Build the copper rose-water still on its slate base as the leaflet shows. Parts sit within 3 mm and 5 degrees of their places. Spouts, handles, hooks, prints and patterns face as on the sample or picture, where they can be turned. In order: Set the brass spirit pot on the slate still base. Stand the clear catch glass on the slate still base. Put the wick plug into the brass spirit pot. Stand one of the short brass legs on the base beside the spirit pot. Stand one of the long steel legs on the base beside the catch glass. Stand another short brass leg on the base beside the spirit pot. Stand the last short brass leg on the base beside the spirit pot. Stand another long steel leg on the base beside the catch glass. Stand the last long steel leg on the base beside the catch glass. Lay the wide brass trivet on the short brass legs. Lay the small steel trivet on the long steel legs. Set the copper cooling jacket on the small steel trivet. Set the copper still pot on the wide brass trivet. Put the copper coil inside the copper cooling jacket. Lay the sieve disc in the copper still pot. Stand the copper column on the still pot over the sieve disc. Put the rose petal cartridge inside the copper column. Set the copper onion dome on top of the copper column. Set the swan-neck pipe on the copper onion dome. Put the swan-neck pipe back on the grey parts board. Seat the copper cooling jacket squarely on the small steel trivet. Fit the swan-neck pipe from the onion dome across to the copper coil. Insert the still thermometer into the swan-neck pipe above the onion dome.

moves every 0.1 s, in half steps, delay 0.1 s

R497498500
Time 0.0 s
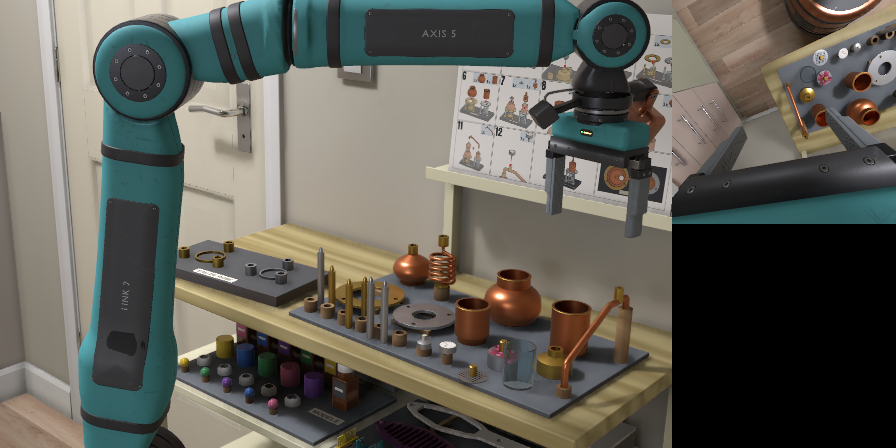C517 R580588536500600500439500579110

R493496502501500498500
R486494505503500492500
R471490511508502486500
R452486519513504477500
R437480524518504468500
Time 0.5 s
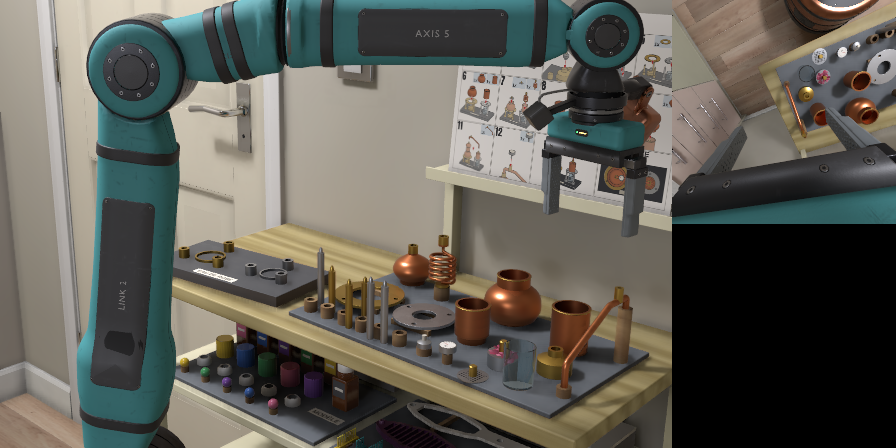C517 R578587536503600502439500579110

R427478528522506464500
R424474530524506460500
R424474531526506459500
R422474533526506458500
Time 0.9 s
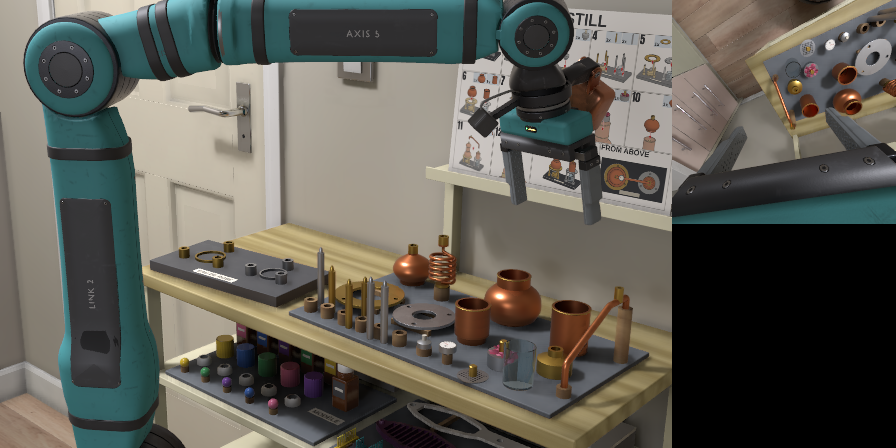C517 R568584541522597513442503581110

R421474531524506459500
R420472532525506460500
R421472531526504460500
R420470530527504461500
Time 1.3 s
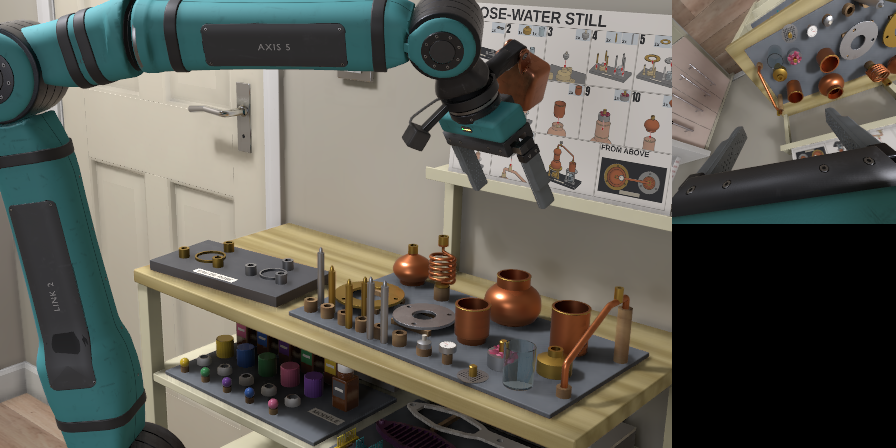C517 R555580546544586525446504584110

R421470529527504460500
R418470529527504460500
R419470529527504459500
R421470528527504463500
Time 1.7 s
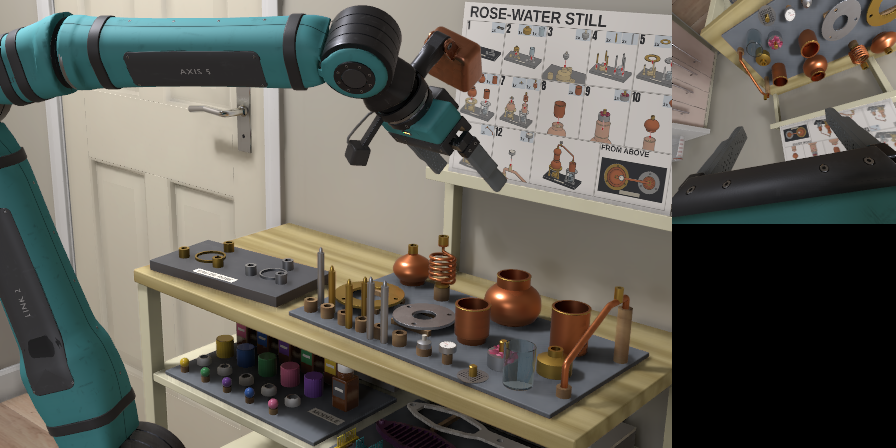C517 R542576551563569536448503586110

R425472526525504465500
R438476519521502471500
R454482514514502478500
R473488506510500486500
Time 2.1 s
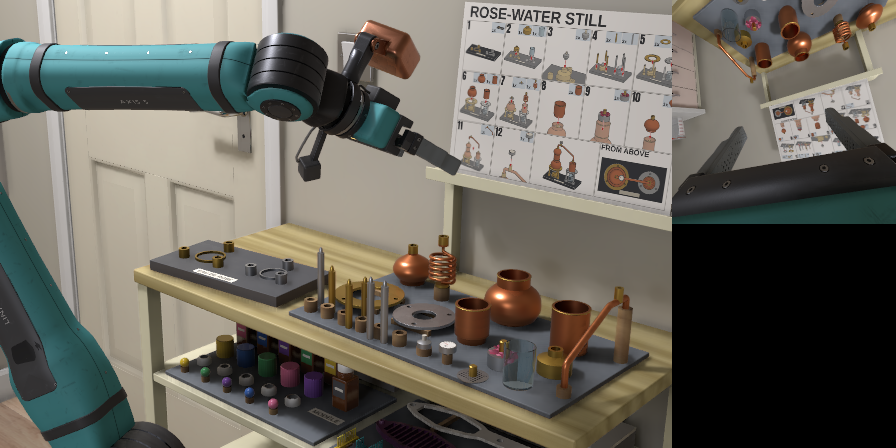C517 R529571556576549543450501587110

R488494503
hold
R499500498500500500500
hold
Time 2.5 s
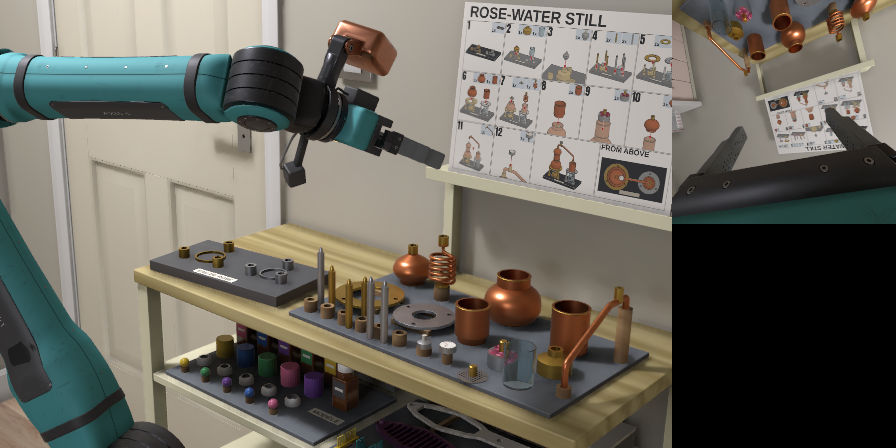C517 R526570557579542545451500587110

hold
hold
hold
R501498497
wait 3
E490507
R501498497 E464525
E432547
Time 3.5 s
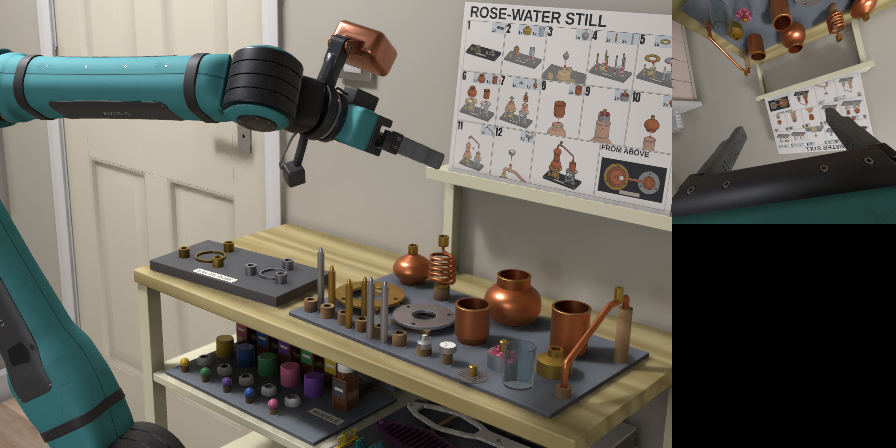C517 R526570557579542545451500587110

E407564
E400569
E415559
E446538
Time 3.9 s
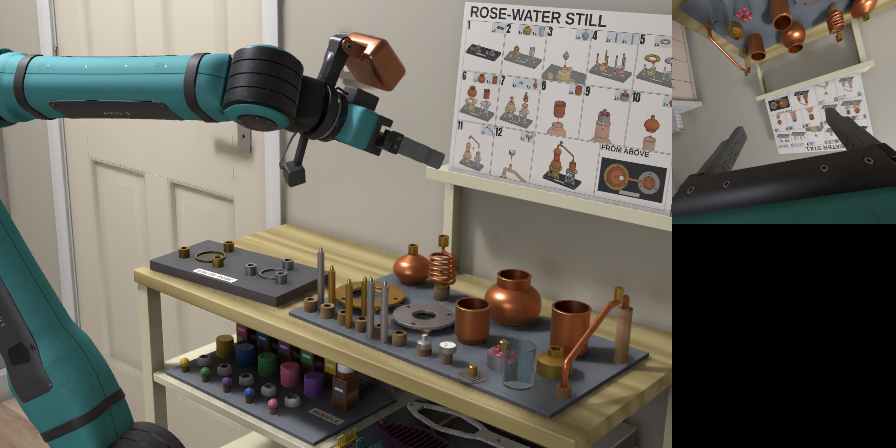C517 R526570557579542545451500587110

hold
hold
hold
hold
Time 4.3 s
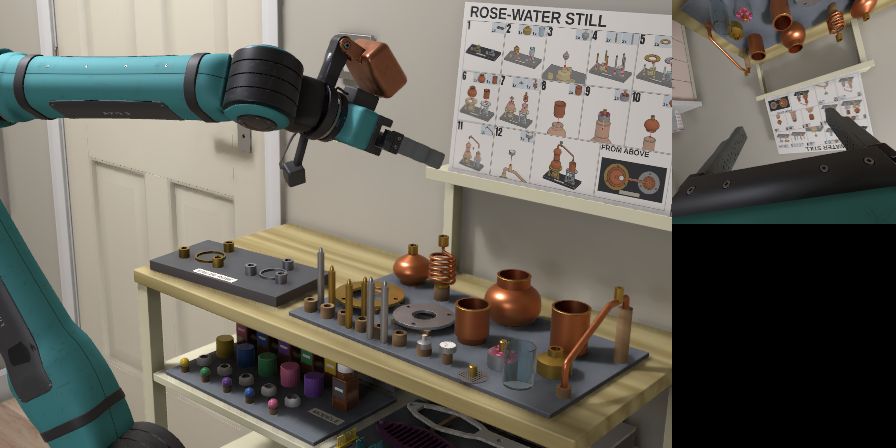C517 R526570557579542545451500587110

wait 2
R505492498
R516490500497500501500
R538504501491498504500
R560526500483494506500
R570546498473490510500
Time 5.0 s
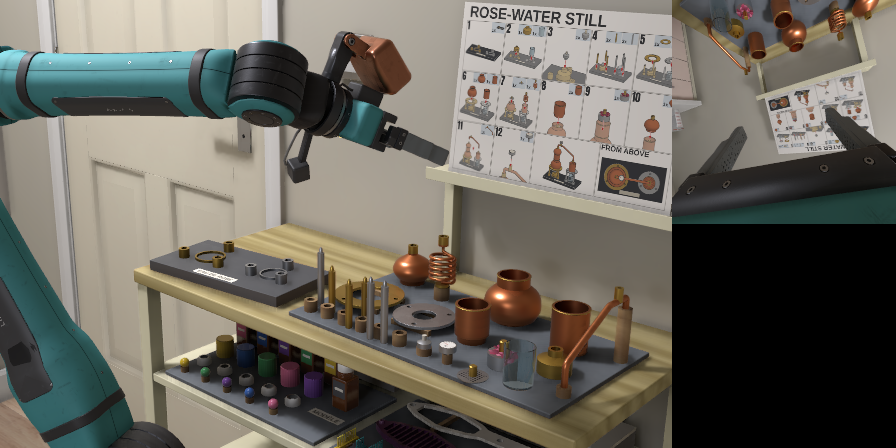C517 R528569557578544544450501587110

R568556498467486513500
R561558500462482517500
R553558498460480517500
R550558498460478519500
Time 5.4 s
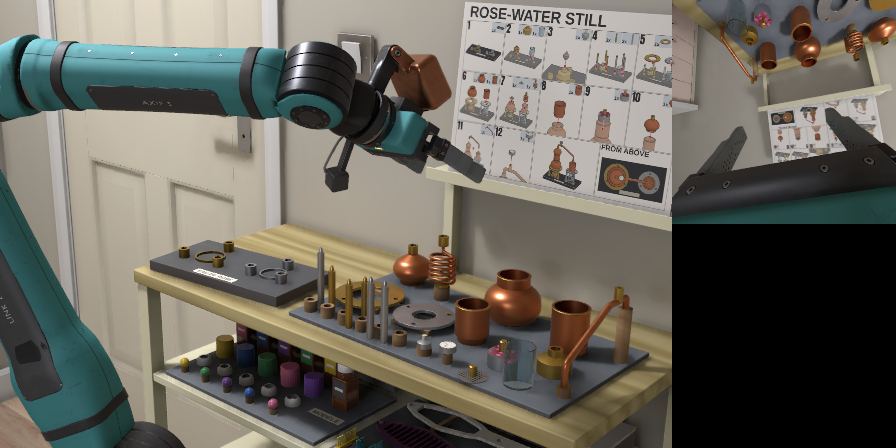C517 R539577557572556541444512582110

R547558497460478520500
R547558496461476520500
R546558496462476519500
R544558495464474520500
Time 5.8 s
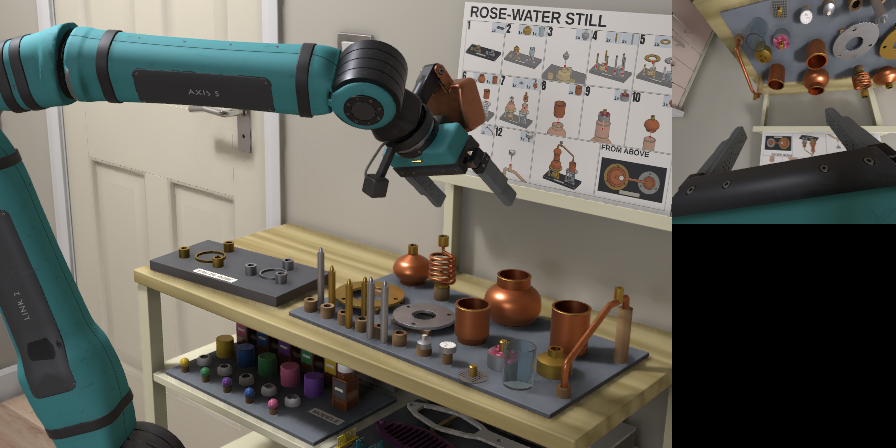C517 R548588557560573534432523570110

R543560496465474521460
R541558497467472523460
R539558496468472524460
R540558495469470525460
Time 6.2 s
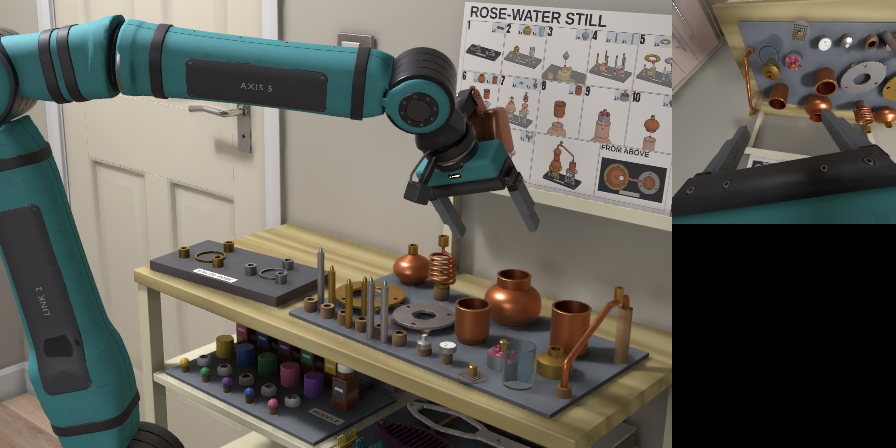C517 R555598557546585526420527553088

R539558496470470524465
R538558496472468525500
R537558495474468526500
R537558495476468528500
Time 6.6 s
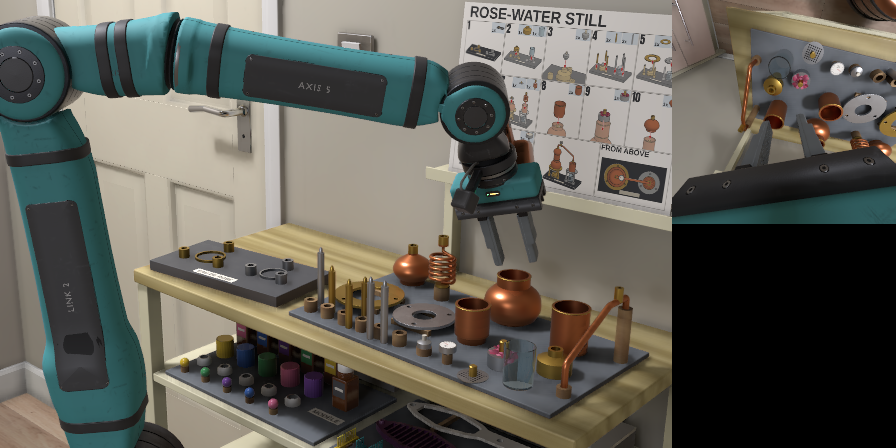C517 R562608556529594516408523533035

R536558495477468528500
R536558495479470526500
R534554496482474524500
R530550496486480518500
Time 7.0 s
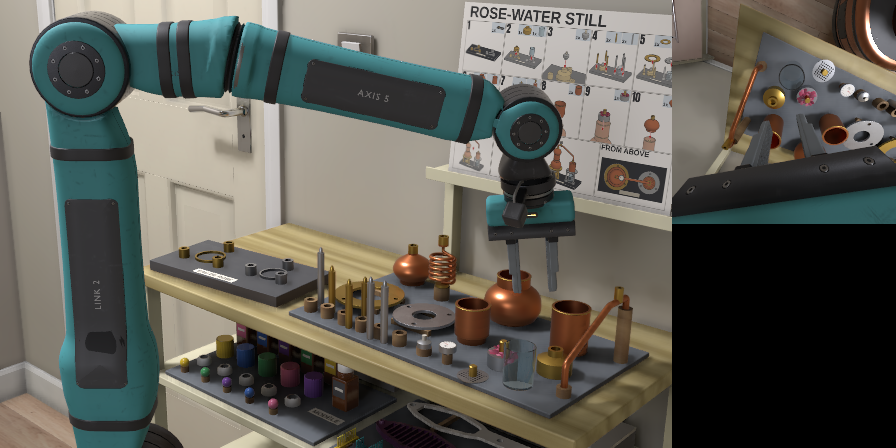C517 R568617555514599508402512516035

R526546498489484513500
R522540499495490508500
R518536499496494506500
R514534498498496504500
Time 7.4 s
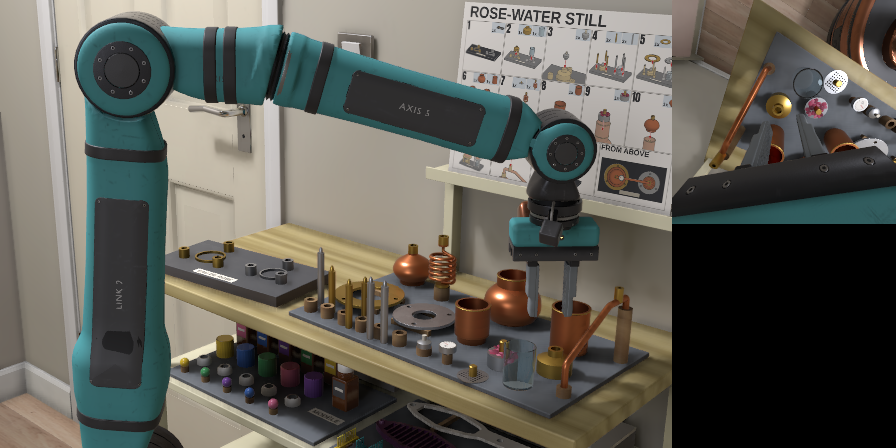C517 R573625555503600501400502503035

R512534498
R506528500
R502522500
hold
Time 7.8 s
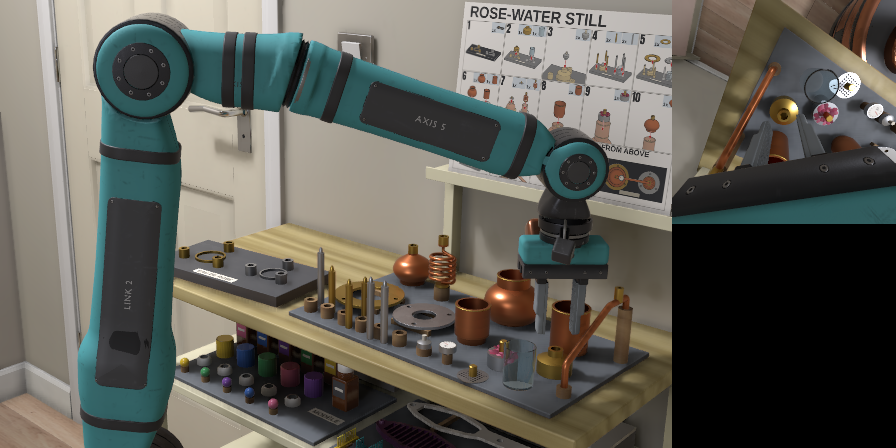C517 R576632554500600500400500501035

R498506500
hold
hold
hold
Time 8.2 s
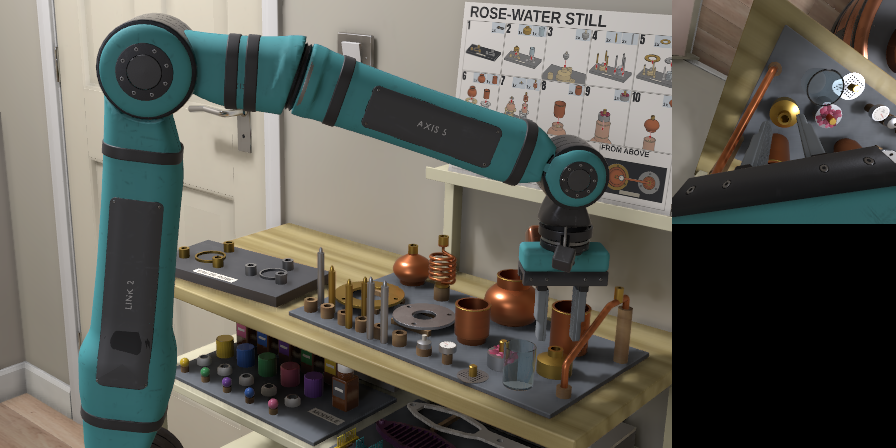C517 R576634554500600500400500501035

hold
hold
R496496502
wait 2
R496496502
hold
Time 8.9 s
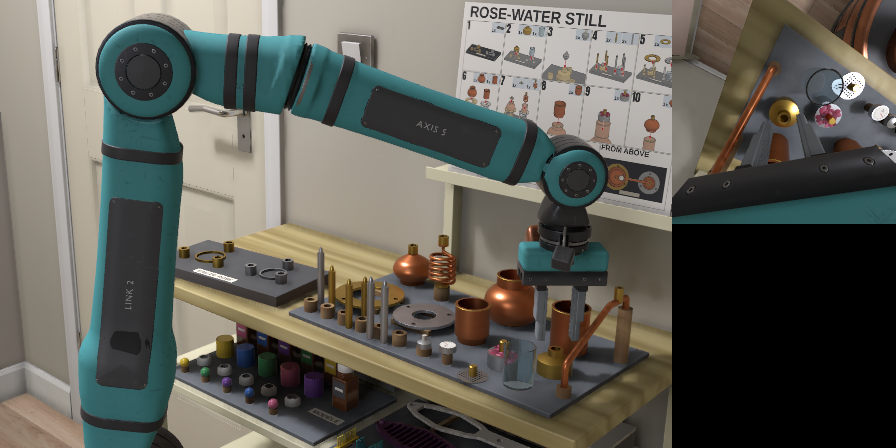C517 R576634554500600500400500501035

hold
hold
R498504500
R498512500
R498522500
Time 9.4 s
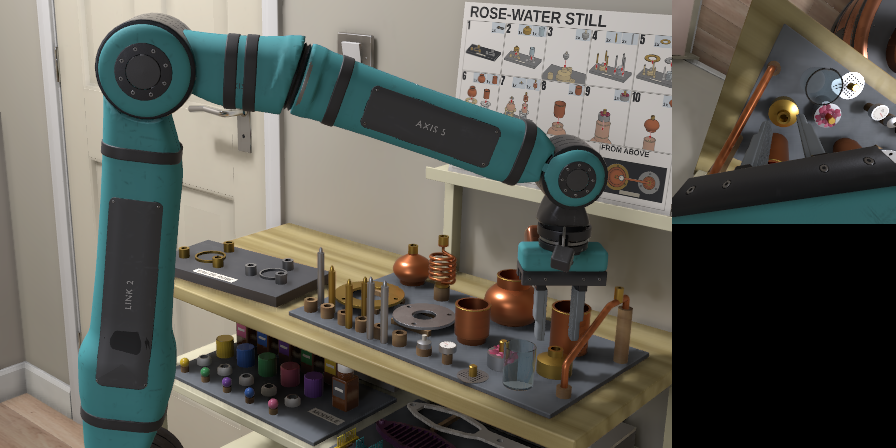C517 R576635555500600500400500501035

R498528500
R498526500
R498518500
hold
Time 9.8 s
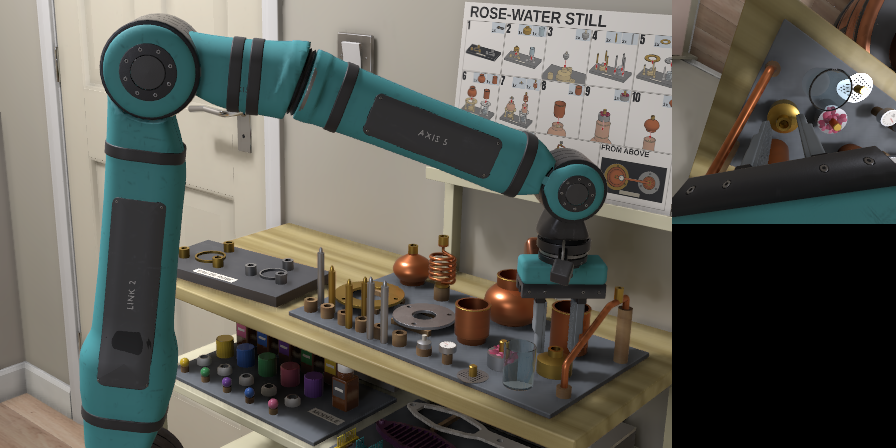C517 R576639555500600500400500501035

hold
hold
R498498500500500500474
hold
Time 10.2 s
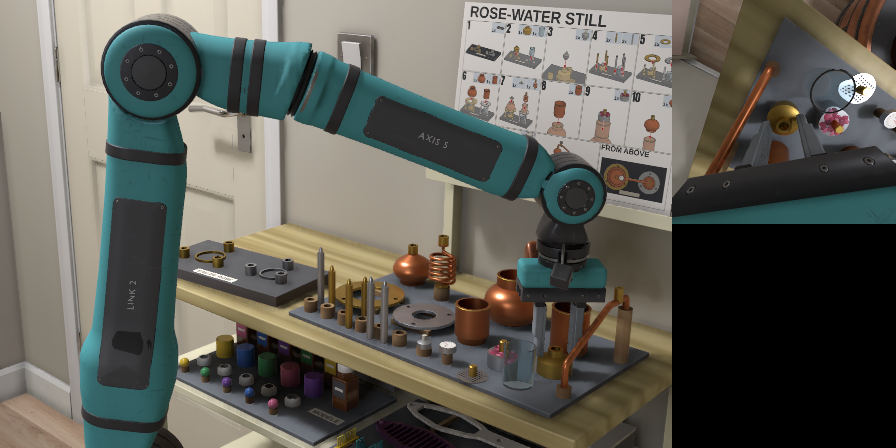C517 R576640554500600500400500501035

hold
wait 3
R496486500
R494470502
R484440512
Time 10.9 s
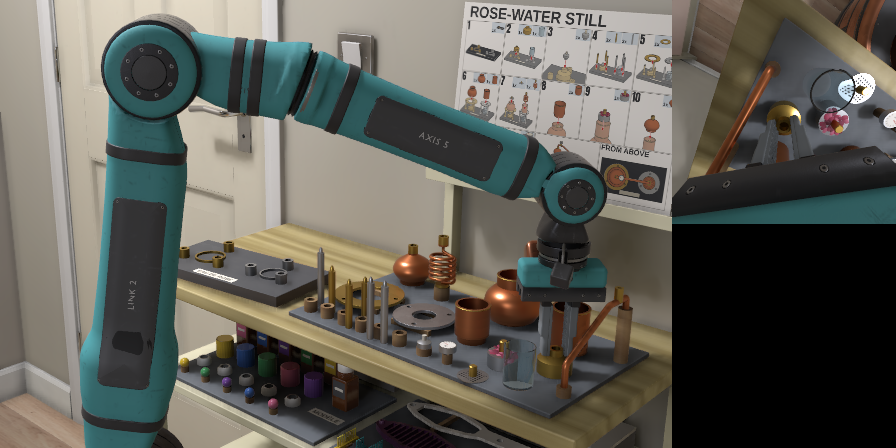C517 R576639554500600500400500501019

R470418524
R446408542
R426410559
R409422573
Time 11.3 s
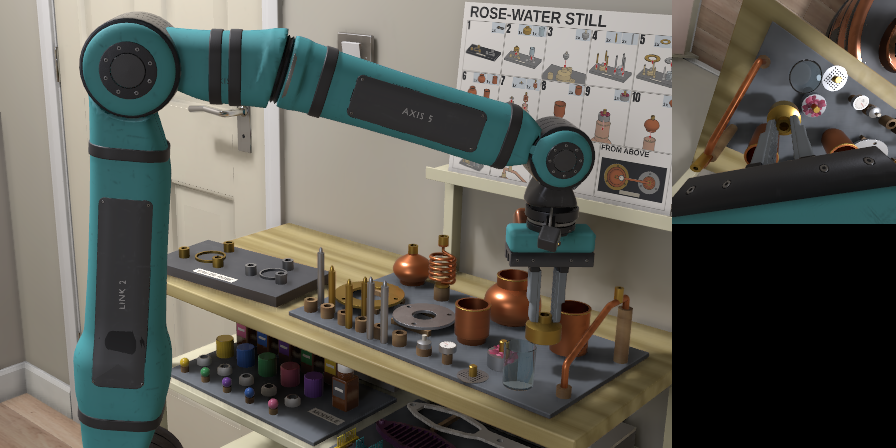C517 R571627559500600500400500501019

R401434581
R395448585
R393456587
R391464589
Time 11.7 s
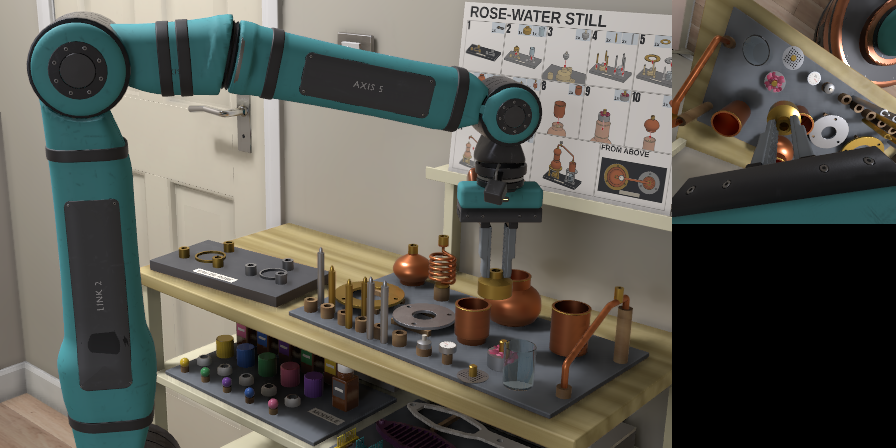C517 R555617572500600500400500501019

R389470591
R389474591
R389478591
R389484591
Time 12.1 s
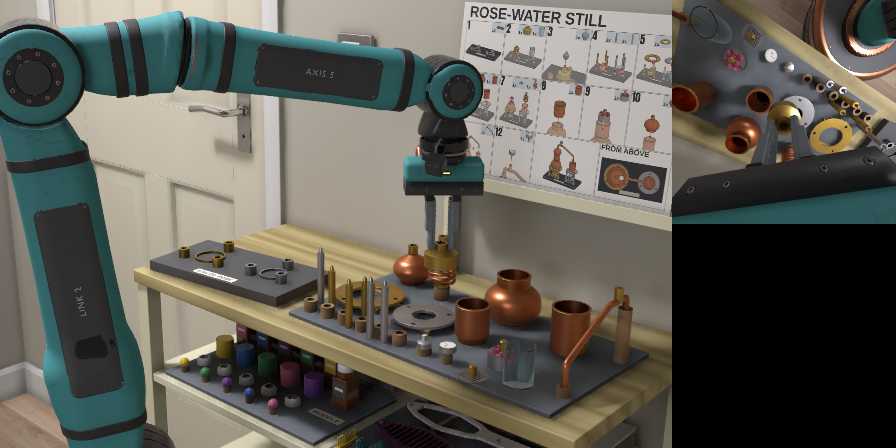C517 R537612587500600499400500501019

R387486591
R387490591
R387492593
R387496593
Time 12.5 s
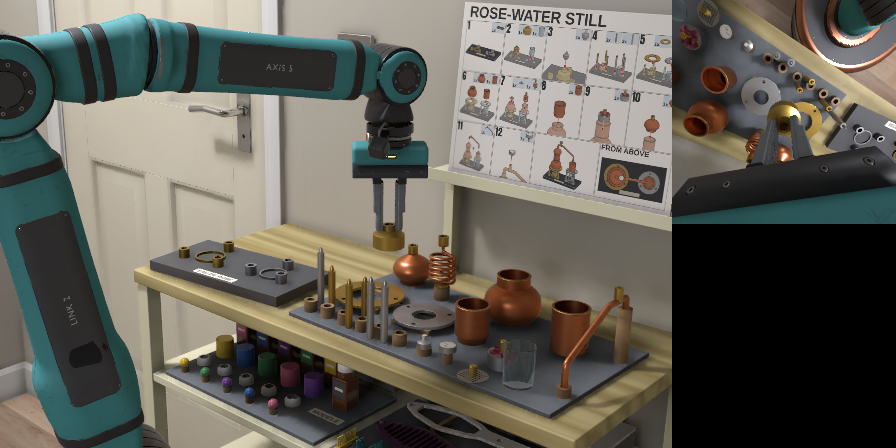C517 R518610602501600499400501501018

R387498593
R387502591
R389504591
R389506591
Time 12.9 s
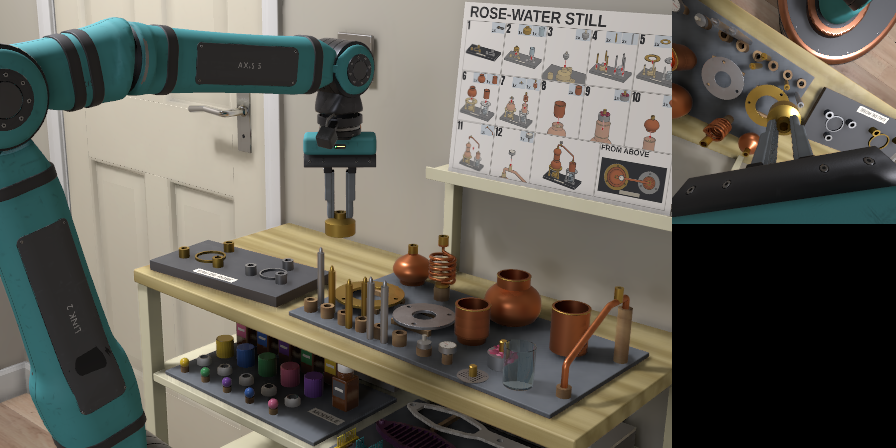C517 R500610618501600499400501501018

R387510591
R387514593
R387516593
R389520591500500502500
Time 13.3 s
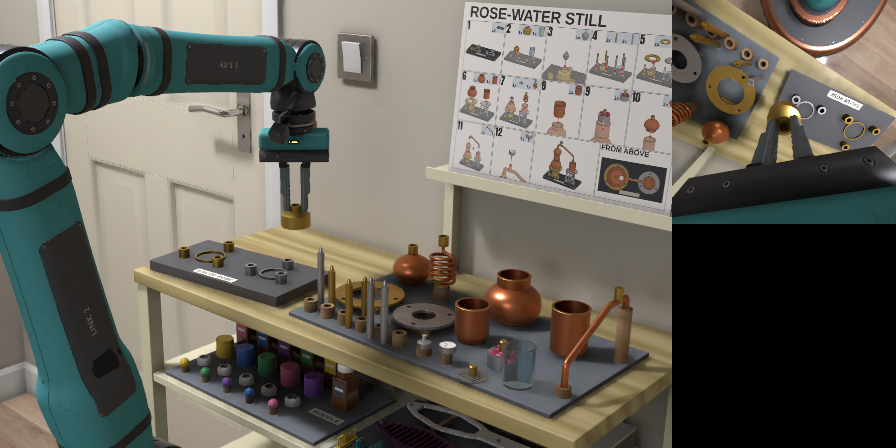C517 R484611631501600500400501501018

R389524591
R389530591
R391536591
R393542587
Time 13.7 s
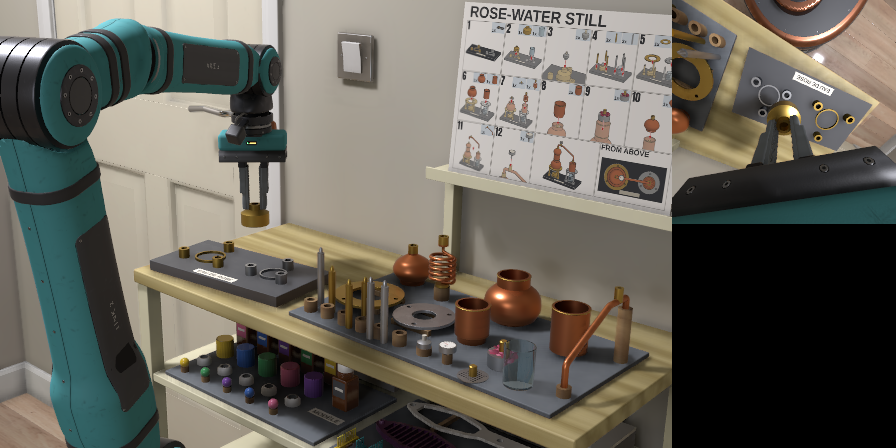C517 R463616648501600499400501501018

R399550581
R414558569
R432564554
R456560534
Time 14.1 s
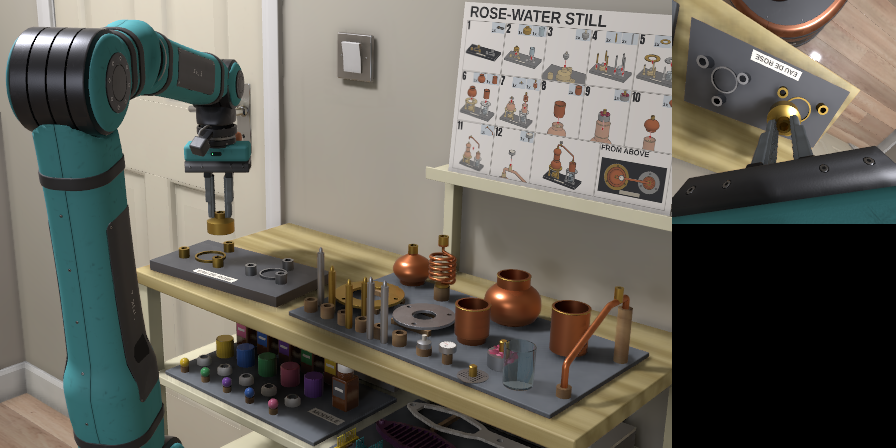C517 R448624661501600499400501501018

R476552520
R490536508
R496524502
R498512500
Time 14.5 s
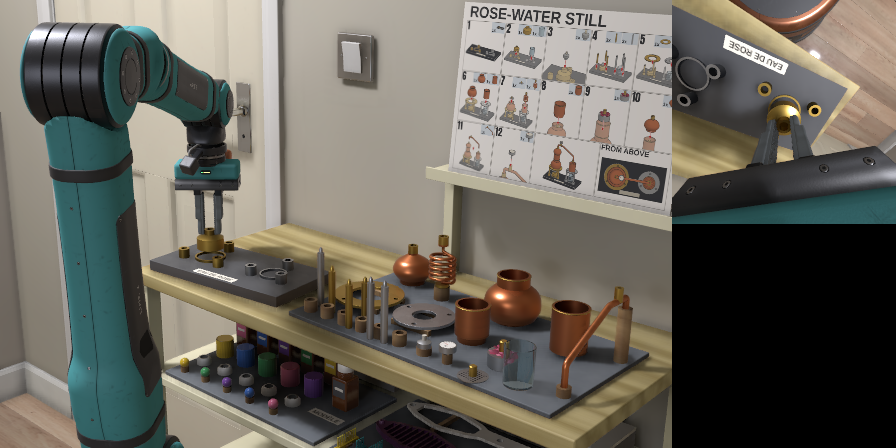C517 R444633664500600499400500501018

hold
hold
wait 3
R500498496
R502498494
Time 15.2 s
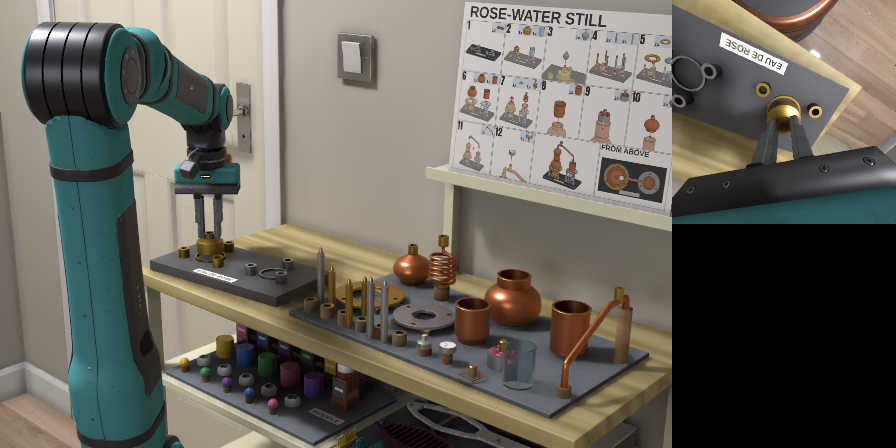C517 R443634665500600499400500501018

hold
hold
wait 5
R498500498
R498504500502500500500
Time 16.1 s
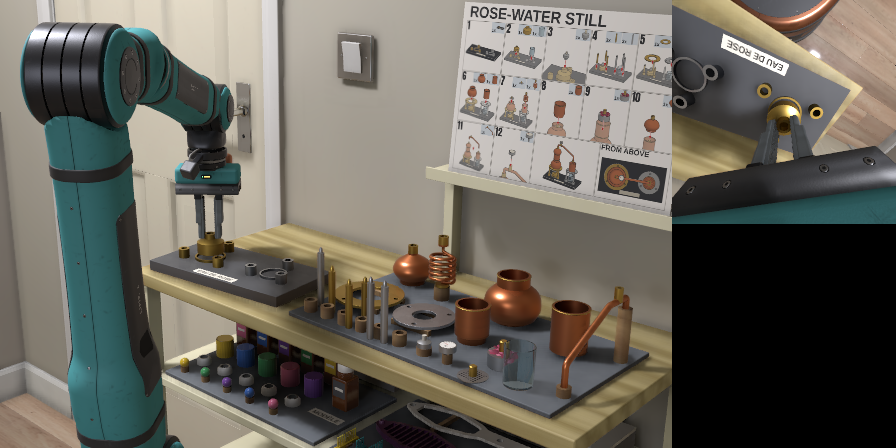C517 R444634664500600499400500501018

R496508500
R498510500
R498512498
R500512498
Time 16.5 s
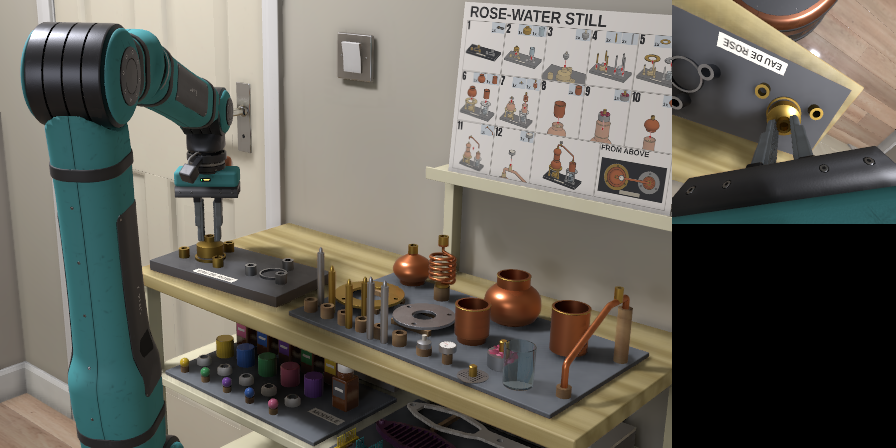C517 R443635664500600500400500501018

hold
hold
R500500498
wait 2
R500500498500500500512
hold
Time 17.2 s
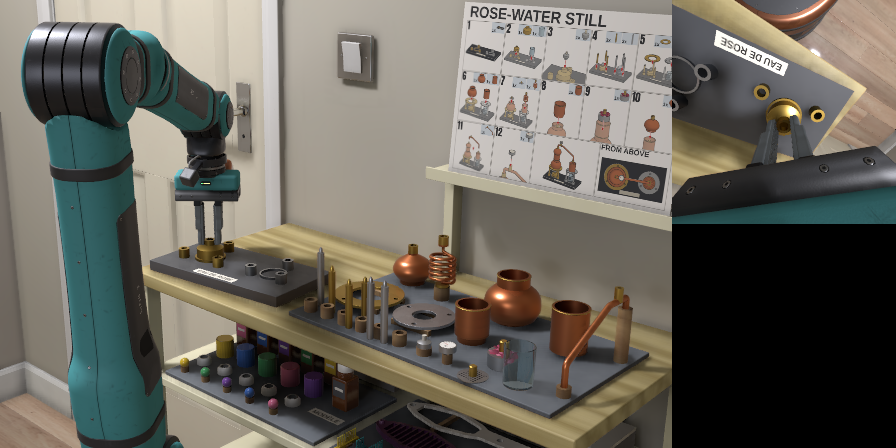C517 R443637664500600500400500501018

hold
hold
R498498498
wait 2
R500484498
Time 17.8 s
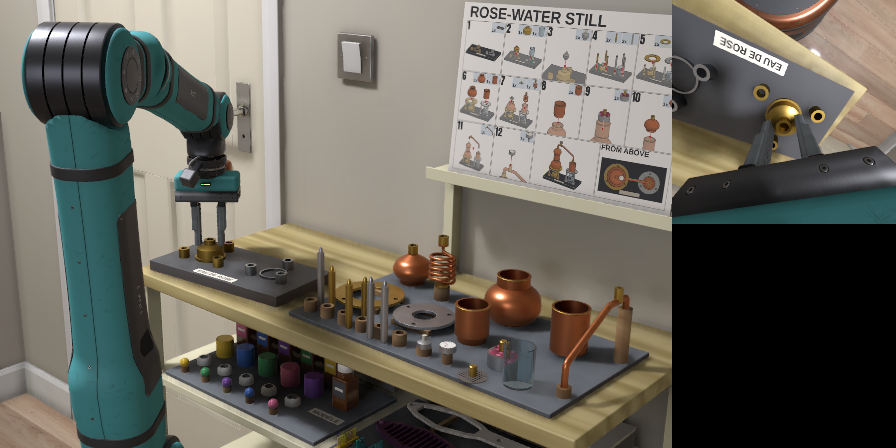C517 R443637664500600500400500501030

R502470494
R516452482
R532444464
R558444442
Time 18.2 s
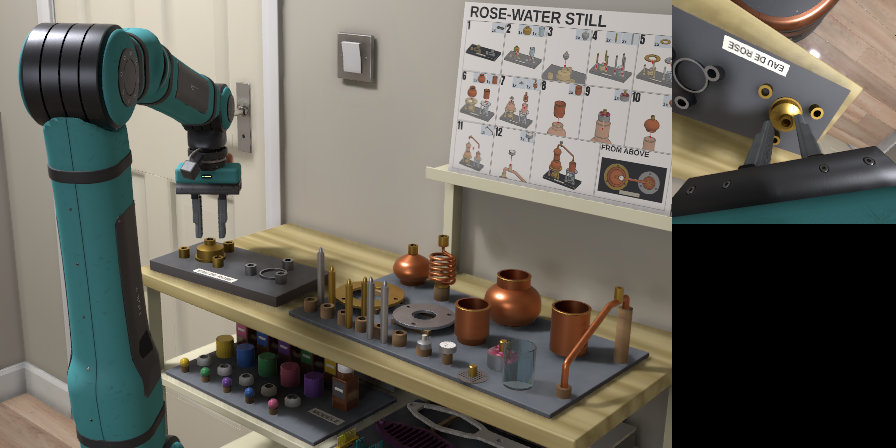C517 R445632663500600500400500501030

R577448421
R589456407
R595462401
R597468399500500498500
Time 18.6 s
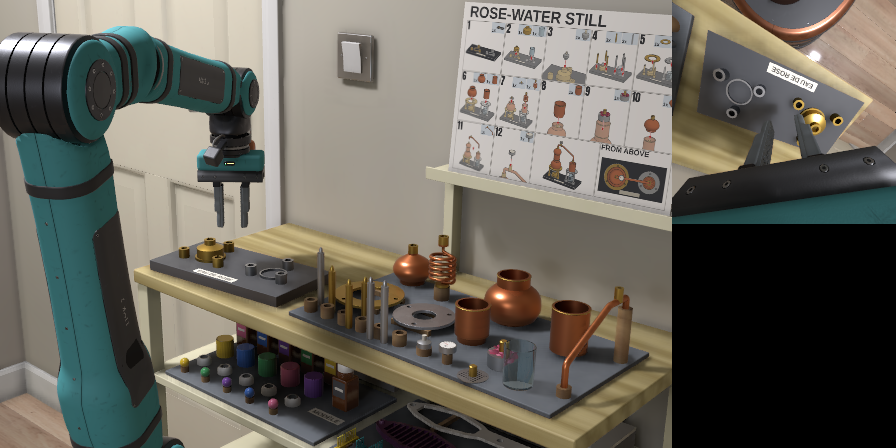C517 R457624651499600500400499501030

R597472399
R597476399
R599478399
R599480399
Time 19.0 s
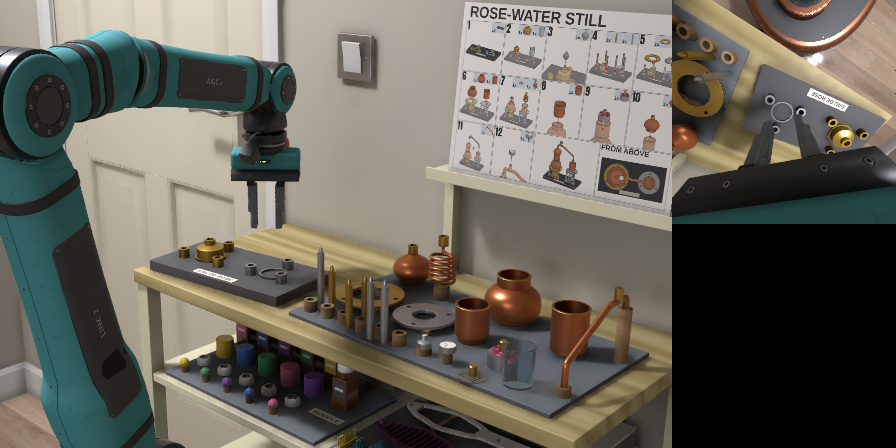C517 R473620634499600501400499501030

R599482397
R599484397
R599486397498500498526
R601488397
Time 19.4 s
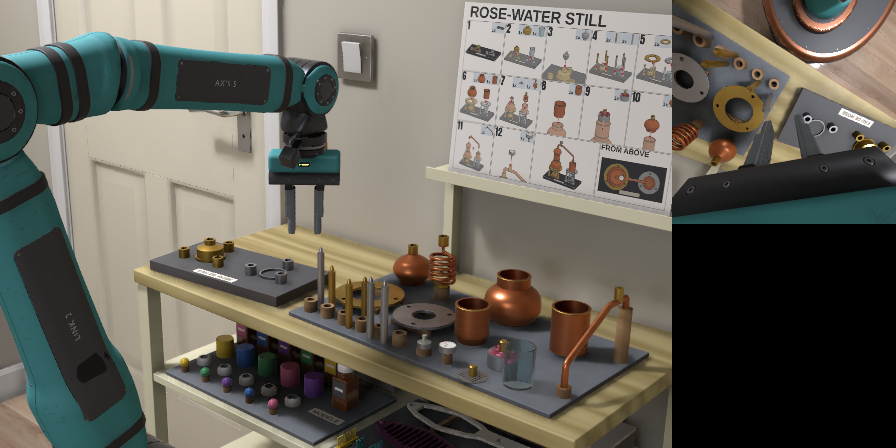C517 R490617618499600501400499501031

R601488397
R601490397
R599492397
R599496397
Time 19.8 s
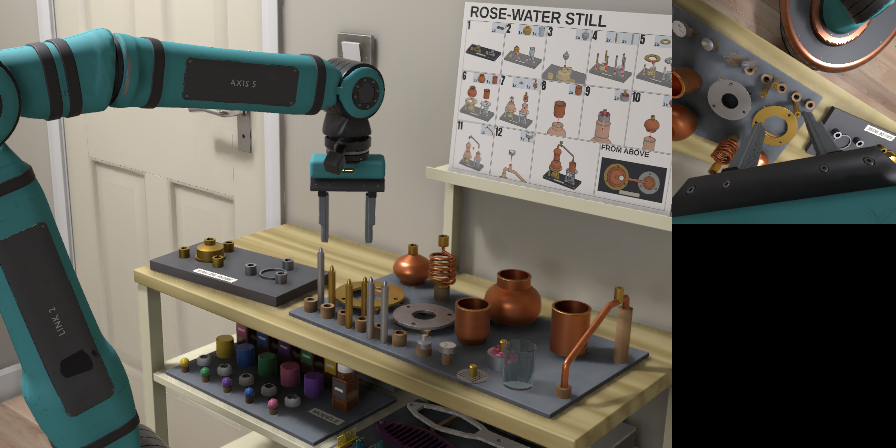C517 R507615601499600501400499501056

R601496395
R601498395
R601500395
R599504397
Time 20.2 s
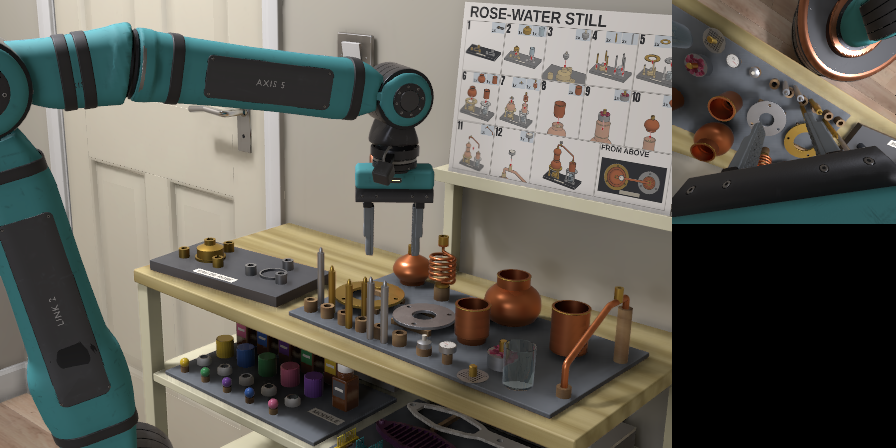C517 R523615585499600501400499501056

R601506397
R601510397
R601512397
R599520397
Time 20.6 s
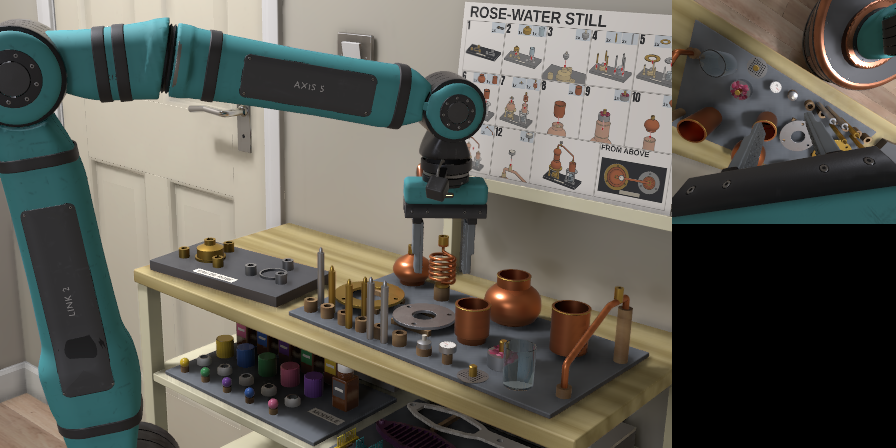C517 R540616568500600501400500501056

R595526399
R587534407
R577540419
R558546440
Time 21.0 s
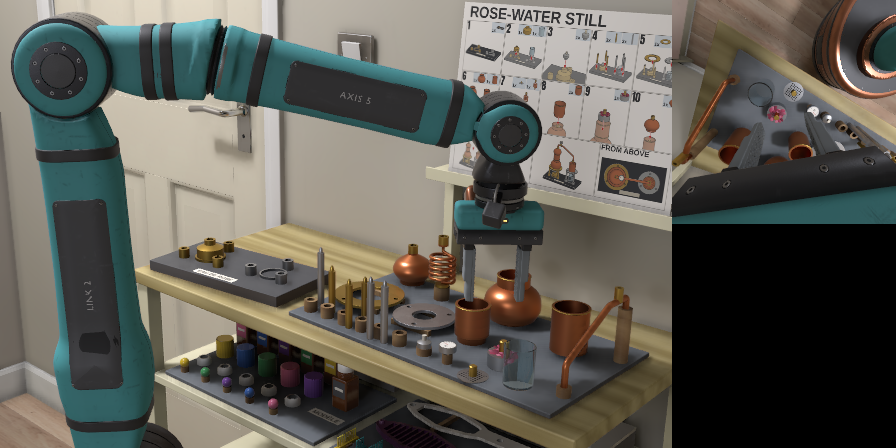C517 R555620552500600501400500501056

R538548460
R518540478
R506530490
R500516498
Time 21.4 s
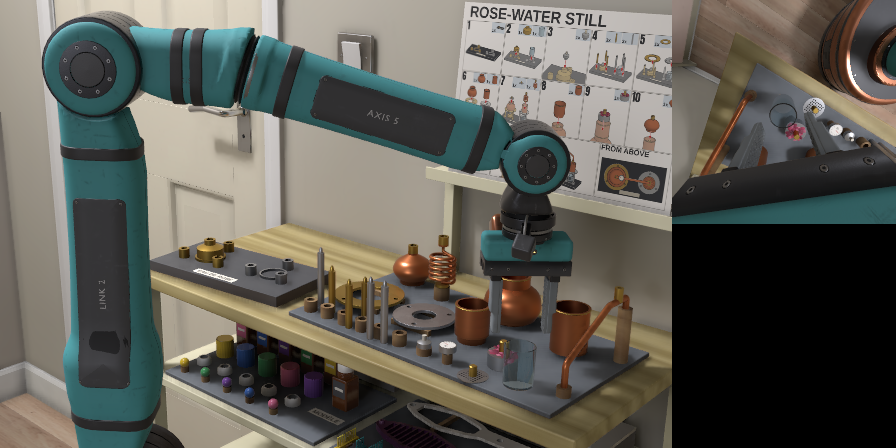C517 R562628545500600501400500501056

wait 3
R498498500
hold
hold
R496498502
hold
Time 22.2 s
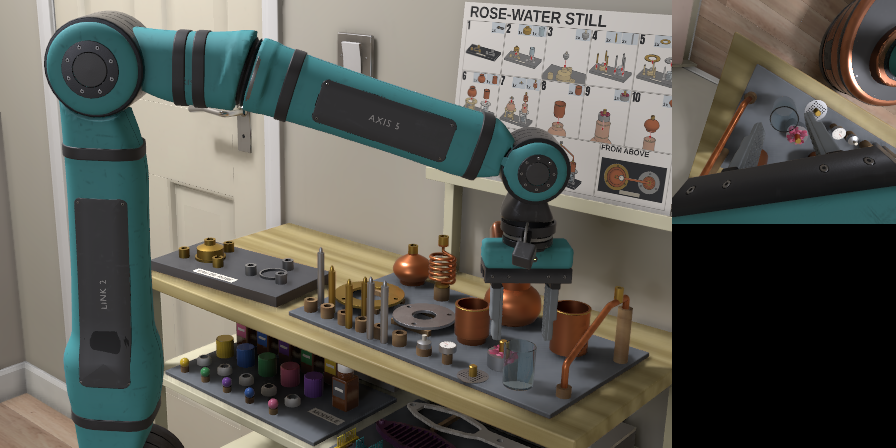C517 R562630545500600500400500501056

hold
hold
hold
R498506500
R498518502
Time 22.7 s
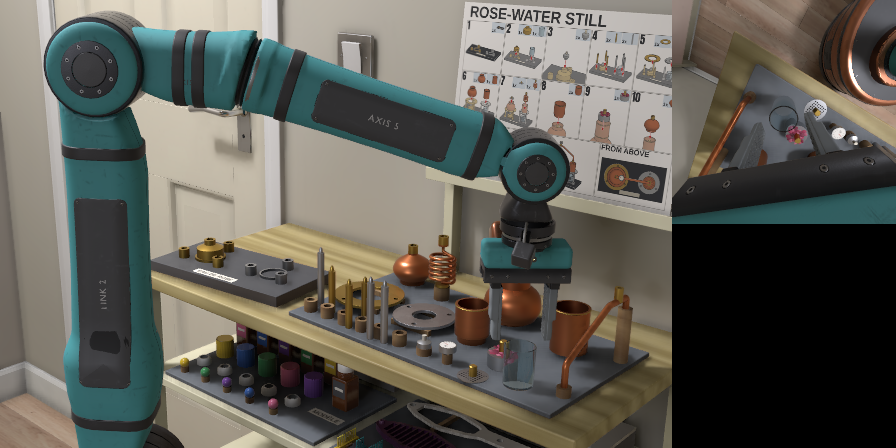C517 R562630545500600500400500501056

R498532502
R498538500
R498534500
R496526500
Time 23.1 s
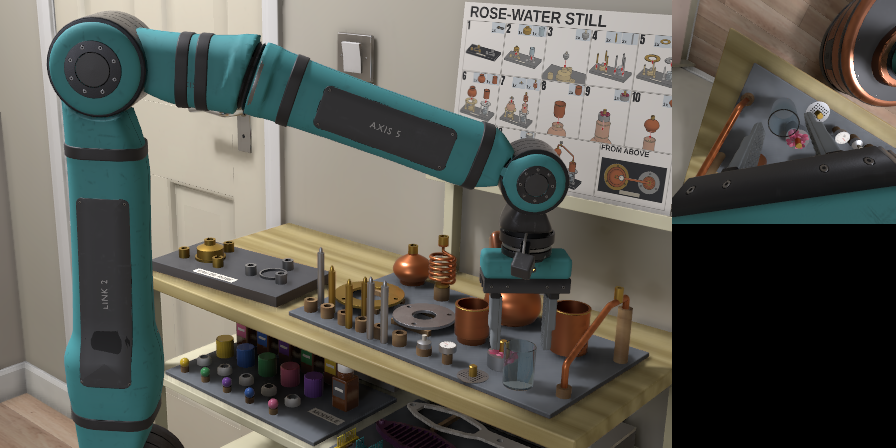C517 R562634545500600500400500501056

hold
hold
R498500500
R498498500500500500482
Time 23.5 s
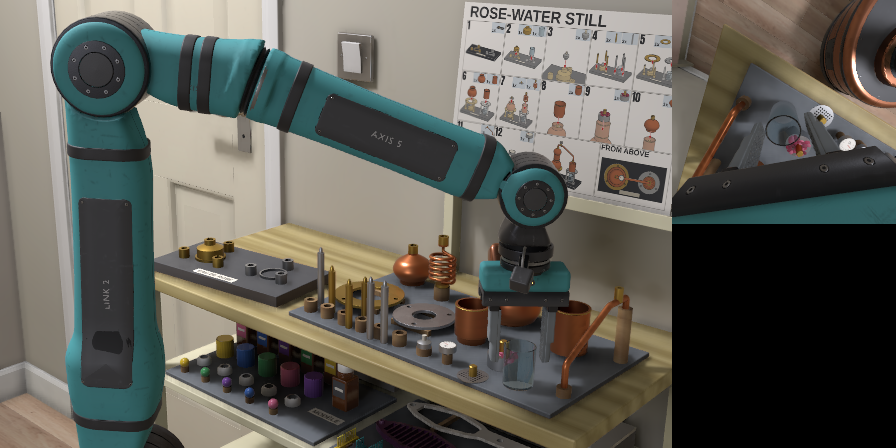C517 R562638545500600500400500501056

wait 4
R498498500500500500495
hold
hold
R498484500
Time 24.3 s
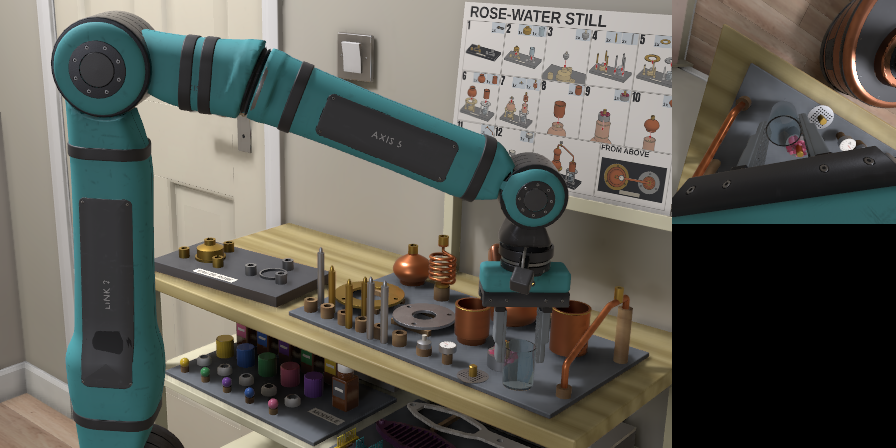C517 R562638545500600500400500501041

R494468504
R484442514
R468422530
R450412550
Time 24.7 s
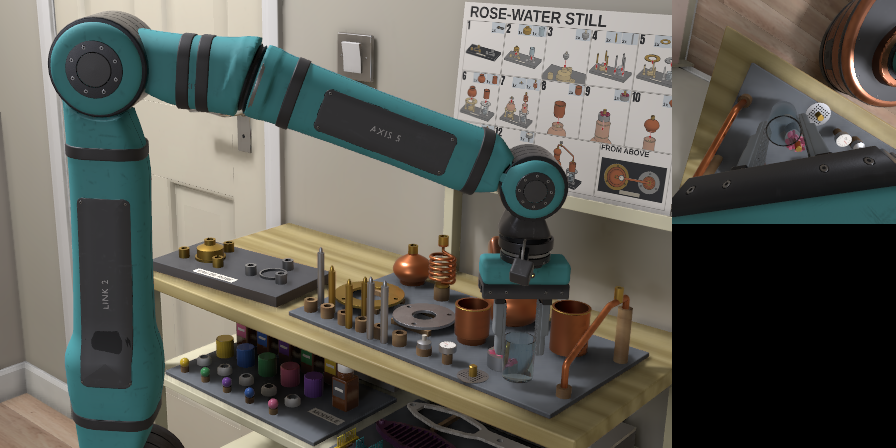C517 R561634546500600500400500501041

R433414569
R419422585
R413432593
R409444597
